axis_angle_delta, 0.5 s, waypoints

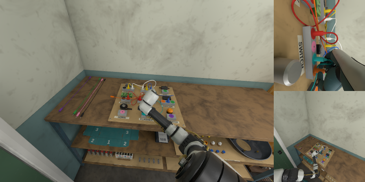R 449 -582 32, -15 -67 -73, 97 -26 4, 0, tips 14 37 105, 18 59 109, 6 45 63, -10 43 56, -22 42 51. Base. Head -41 34. Camera 88 -62 561, 59 -54 -60, -65 -76 4

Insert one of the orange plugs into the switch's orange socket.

position: 0.3 0.9 1.4; rotation: 0.67 0.71 -0.20 0.2; gripper: 2.8; thumb: 0.2 -1.9 0.1; index: -0.3 2.2 -0.2; middle: 0.0 -0.1 1.2; ring: 0.0 -0.3 1.1; little: 0.1 -0.3 0.8
base: 0.0 0.0 0.0
